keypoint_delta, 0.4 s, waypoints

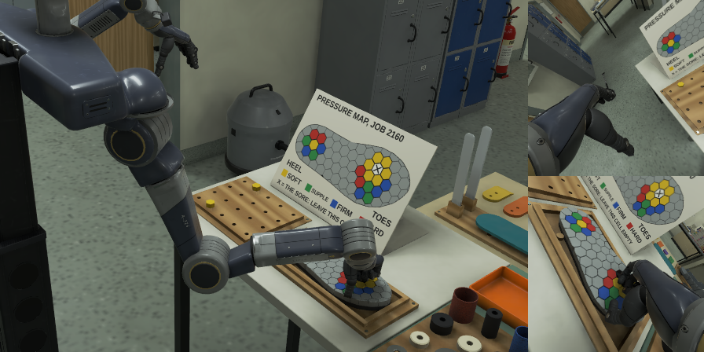R 253 965 1222, 1 100 1, 34 -1 94, 20, tips 17 22 105, 17 72 106, 6 43 74, -10 41 64, -21 40 58. L -194 676 1750, 0 100 0, -76 0 -64, 96, tips 15 12 123, 21 -106 124, 4 -106 125, -13 -107 122, -28 -104 102. Base. Camera 1846, 3 49 87, 100 -6 0

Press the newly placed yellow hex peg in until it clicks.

R500501501496500493499501502t500499502i499501504m500500500r500499501l500500500 L502500500500500500500500500 B500500500
